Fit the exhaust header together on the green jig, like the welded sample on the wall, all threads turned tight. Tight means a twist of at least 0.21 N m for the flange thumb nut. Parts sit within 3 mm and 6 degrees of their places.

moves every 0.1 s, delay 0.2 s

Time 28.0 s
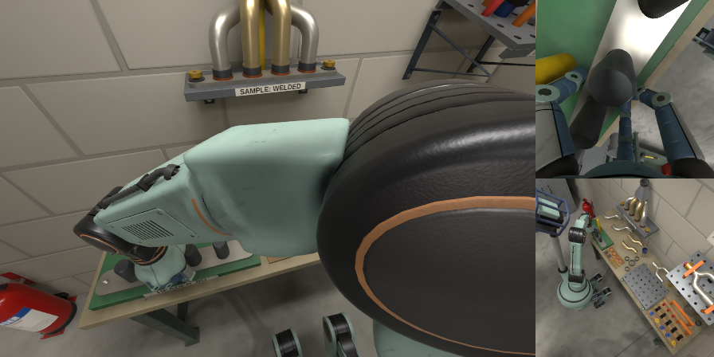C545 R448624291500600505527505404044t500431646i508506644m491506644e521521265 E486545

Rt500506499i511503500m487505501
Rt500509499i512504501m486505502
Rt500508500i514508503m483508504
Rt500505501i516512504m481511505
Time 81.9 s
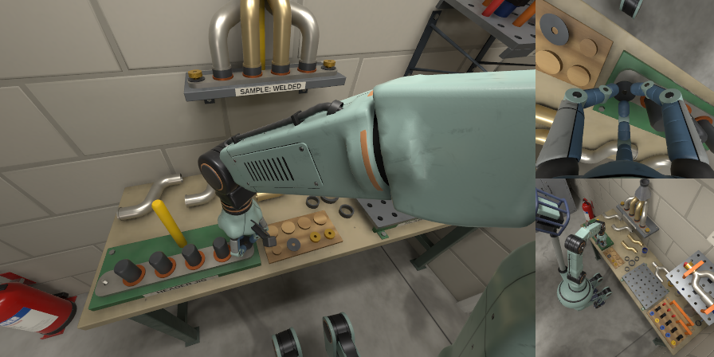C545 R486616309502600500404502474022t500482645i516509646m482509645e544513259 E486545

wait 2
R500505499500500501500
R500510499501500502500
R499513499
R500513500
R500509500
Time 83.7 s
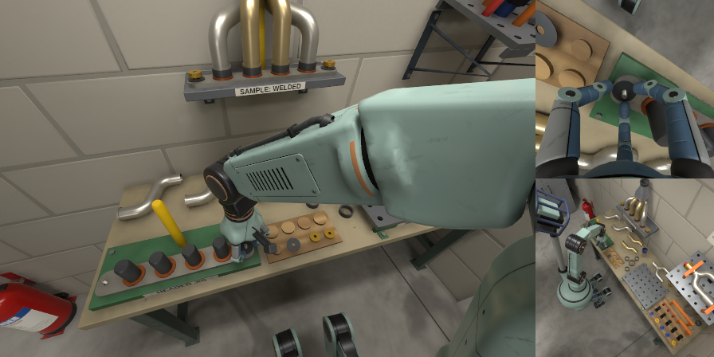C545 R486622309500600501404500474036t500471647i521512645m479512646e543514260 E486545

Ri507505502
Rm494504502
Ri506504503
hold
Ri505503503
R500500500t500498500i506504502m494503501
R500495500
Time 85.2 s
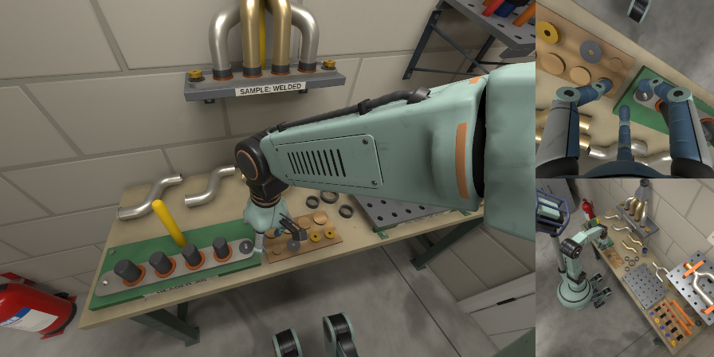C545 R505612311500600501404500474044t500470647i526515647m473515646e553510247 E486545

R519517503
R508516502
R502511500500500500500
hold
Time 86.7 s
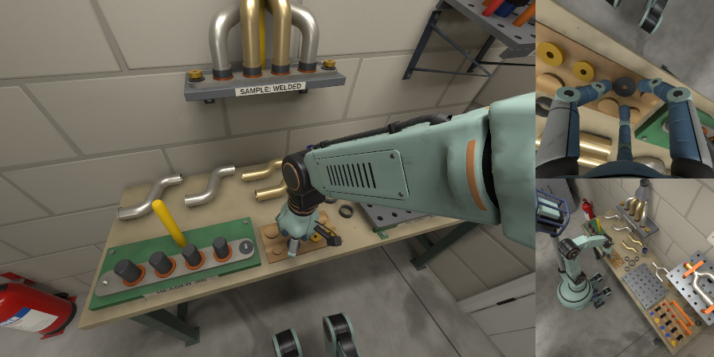C545 R518624312500600500404500474044t500470647i526515647m474515646e551511249 E486545

hold
R500500500
hold
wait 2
Rt500505500i495497500m504498500
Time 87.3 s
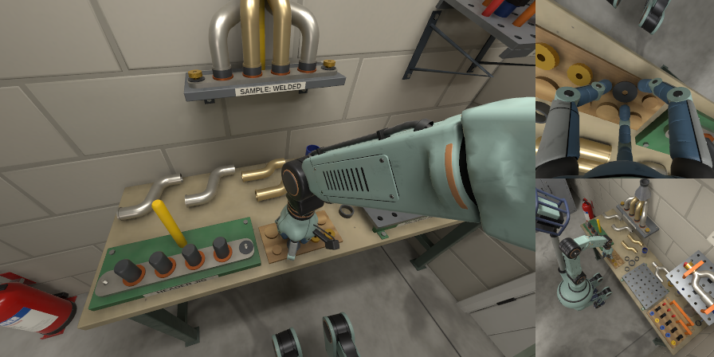C545 R518626313500600500404500474044t500470647i526515647m474515646e550511251 E486545

hold
Rt500505500i495497500m504498500
Rt500505500i495497500m504497500
Rt500501500i495497500m504497500
Rt500501500i498499499m501499500
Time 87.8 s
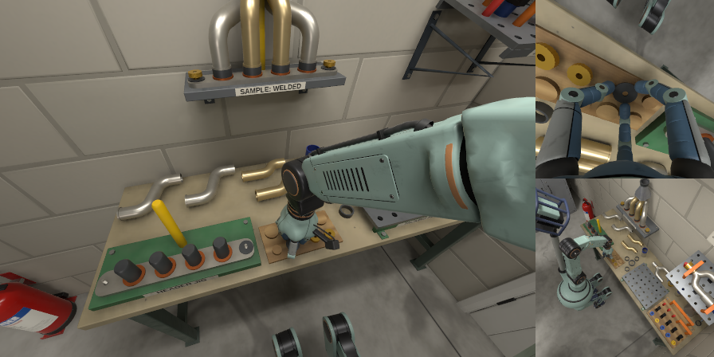C545 R518626313500600500404500474033t500476647i521512647m478513647e550511251 E486545

Rt500504498i494496497m505498498
Rt500509497i490494495m509496496
Rt500510496i489493495m511495495
Rt500505498i493496497m506497497
Ri495497498m504498499
Rt500502500i494497498m506497498
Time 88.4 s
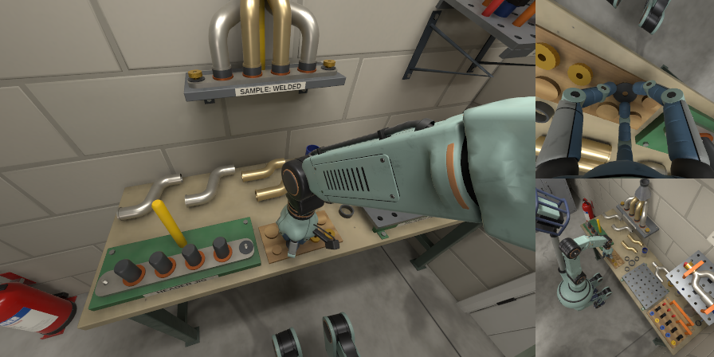C545 R518625313500600500404500474023t500481645i517509645m482510645e550511250 E486545

Rt500503499i493497497m507497497
Rt500504499i492496497m508496497
Ri491496496m509496496
R500500500
R500494499
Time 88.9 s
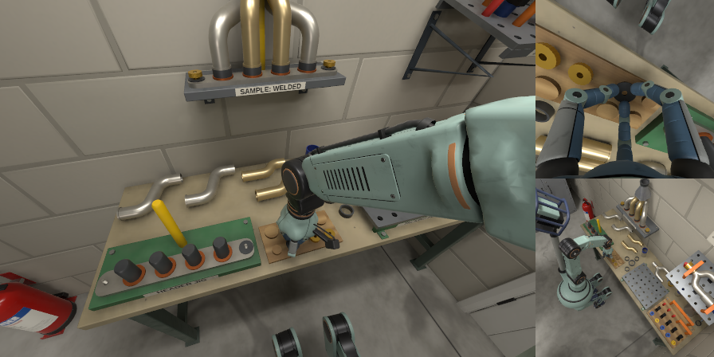C545 R518625313500600500404500474022t500482645i517509645m482510645e550511250 E486545

R494485497500502500500
R483474494500505500500t500502499i495498498m505498498
R471470490500507500500
R461472486500510501500i495498498
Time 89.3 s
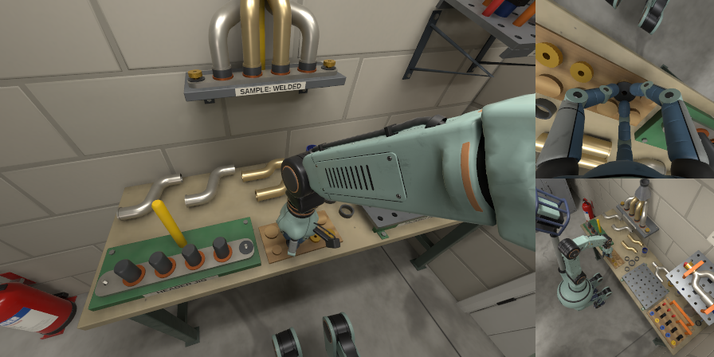C545 R516621312500600500403500476021t500482645i516508645m483509645e552510247 E486545

R455476484500512501500
R452479483500512501500t500502500i494498498m505498498
R451482483499512501500t500502500i493498498m507498498
R449485483499512501500t500503499i492497497m508497497
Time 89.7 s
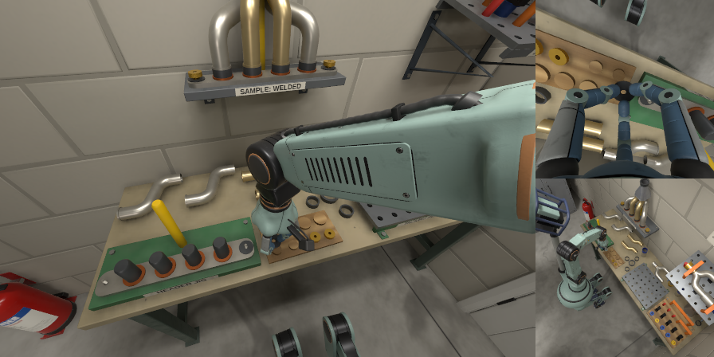C545 R499609306500600502400500491019t500484644i515507645m483508645e554510249 E486545

R448487484500512501500t500504499i491496496m509497497
R449490485500512501500i490497496m509497497
R449492484499512501500i490497496m510498497
R448493485499511501500t500502500i489497496
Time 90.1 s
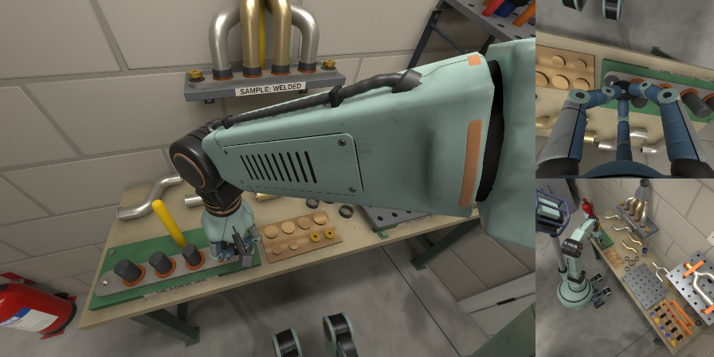C545 R477602298500600502400500510015t500488643i515505645m484506645e546512256 E486545

R447494485499511501500m511498496
R465497491500507501500
R488499497t500502500i488497495m511497496
hold
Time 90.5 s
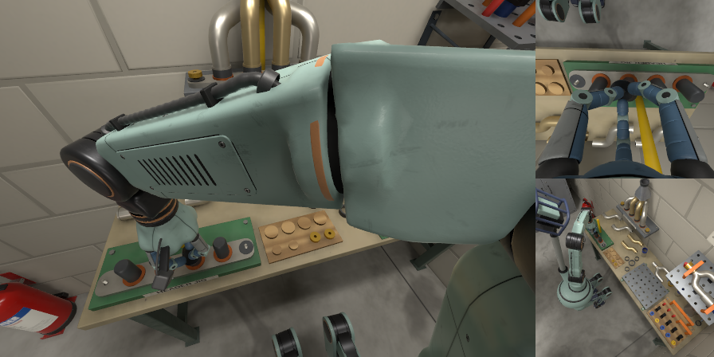C545 R455599292500600502403500526012t500490643i515505646m484505645e533516261 E486545

Ri488497495m512497496
Rt500502499i494498498
R500500500t500495503i505504504m495504504
Rt500499503i502502504m499502504
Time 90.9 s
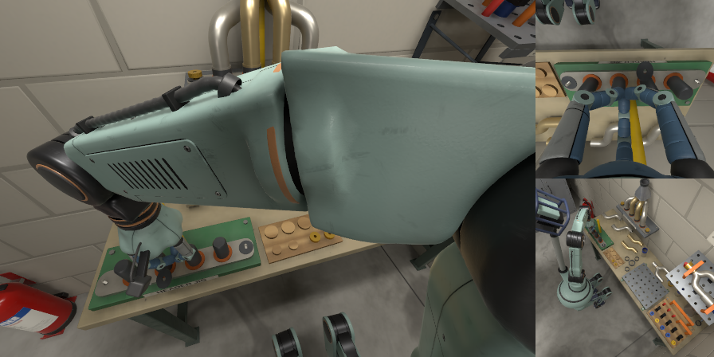C545 R454599292499600502404499526000t500491643i507503643m493503643e533516261 E486545

Ri500501503m500501503
Rt500503501i497498501m503498501
Rt500504500i495497500m505497500
Rt500505500m505497500
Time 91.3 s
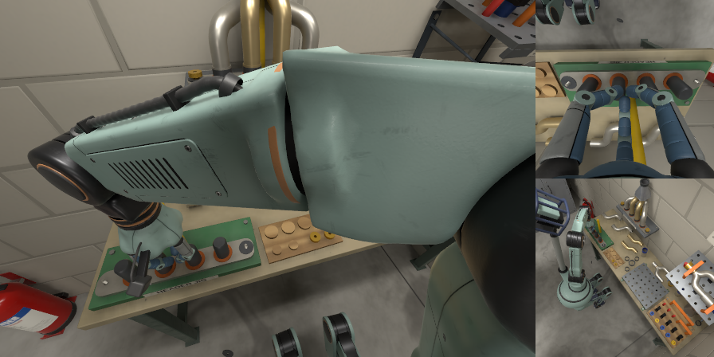C545 R454599292499600502404499526004t500490646i509505647m491505647e533516261 E486545

Rt500502499i497498498m503498498
Rt500505498i493496496m507496496
hold
Rt500505498
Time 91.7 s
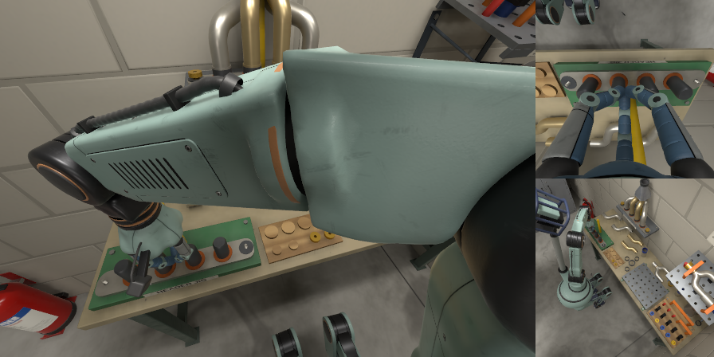C545 R454599292499600502404499526000t500492647i507504647m493504647e533516261 E486545

hold
hold
hold
hold
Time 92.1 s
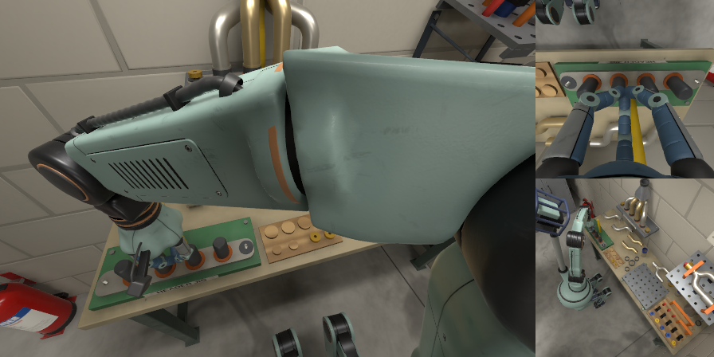C545 R454599292499600502404499526000t500493647i506504647m493504647e533516261 E486545

hold
hold
hold
hold
